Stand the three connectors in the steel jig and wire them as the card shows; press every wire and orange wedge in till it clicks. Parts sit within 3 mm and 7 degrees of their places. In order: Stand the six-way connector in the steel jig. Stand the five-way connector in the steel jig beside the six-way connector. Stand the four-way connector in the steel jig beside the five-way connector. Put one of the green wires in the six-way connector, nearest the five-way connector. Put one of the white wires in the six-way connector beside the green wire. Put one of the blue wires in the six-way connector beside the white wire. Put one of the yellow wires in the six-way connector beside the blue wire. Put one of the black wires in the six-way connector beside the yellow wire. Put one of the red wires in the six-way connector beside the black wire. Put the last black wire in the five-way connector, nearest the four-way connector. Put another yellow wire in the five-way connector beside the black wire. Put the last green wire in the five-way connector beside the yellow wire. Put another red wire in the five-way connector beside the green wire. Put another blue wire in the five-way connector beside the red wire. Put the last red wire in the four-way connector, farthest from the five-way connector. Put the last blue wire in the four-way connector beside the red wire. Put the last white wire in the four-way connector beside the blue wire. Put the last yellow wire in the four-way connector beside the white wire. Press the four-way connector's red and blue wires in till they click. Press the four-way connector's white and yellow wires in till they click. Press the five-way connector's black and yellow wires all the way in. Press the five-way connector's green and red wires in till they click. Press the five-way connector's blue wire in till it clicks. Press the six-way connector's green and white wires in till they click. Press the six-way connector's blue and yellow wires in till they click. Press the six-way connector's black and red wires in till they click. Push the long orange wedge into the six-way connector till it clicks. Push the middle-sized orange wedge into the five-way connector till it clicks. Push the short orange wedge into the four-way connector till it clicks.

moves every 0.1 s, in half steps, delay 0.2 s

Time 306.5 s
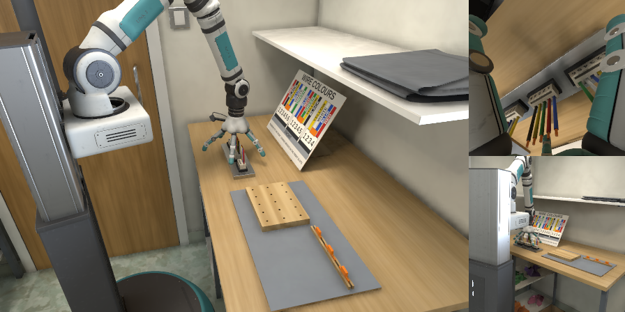C528 R495647531492600498598508520158t500383627i613463629m569594630r431594630l390464632e463494503

hold
R496498506
R495500518
R491506537
R488510551500498500500
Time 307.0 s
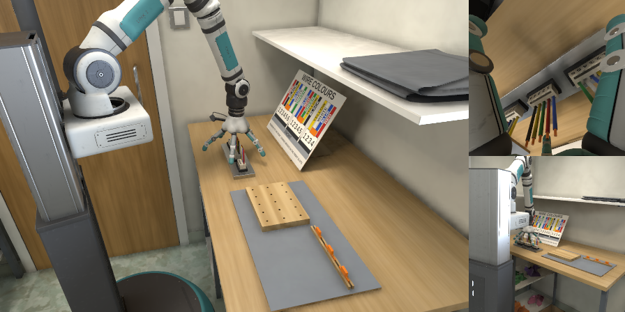C528 R495647532492600498598508521158t500383627i613463629m569594630r431594630l390464632e463495503

R488512553
R492514547
R494516529502500500500
R497518510
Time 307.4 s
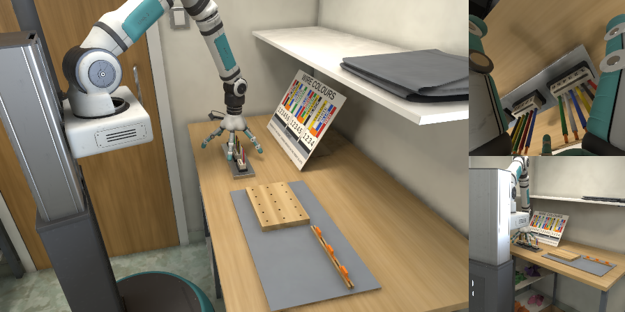C528 R493649542492600498597508521158t500383627i613463629m569594630r431594630l390464632e461498509

R498522500
R498524498
R500526498
R498534496
